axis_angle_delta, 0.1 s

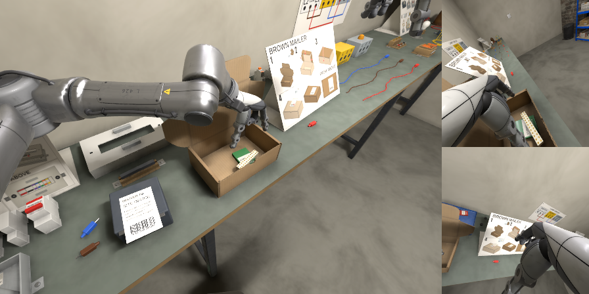R 551 -375 400, 0 0 -100, 100 0 0, 104, tips 9 -10 133, 25 112 135, 7 113 135, -11 113 131. L 523 -125 134, -11 -9 -99, -56 83 -1, 70, tips 9 8 134, 18 -108 136, 7 -48 68, -11 -46 60. Base. Camera 135 -9 507, 68 -6 -73, -9 -100 0

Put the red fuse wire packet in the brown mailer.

right position: 0.0 0.0 0.0; rotation: -0.66 -0.75 -0.02 0.1
left position: 0.2 0.1 5.7; rotation: 0.36 -0.27 0.89 0.9; gripper: 7.2; thumb: 0.0 0.1 0.0; index: 0.0 -0.3 -0.1; middle: 0.0 0.1 0.7; ring: 0.0 0.2 0.7
base: 0.0 0.0 0.0
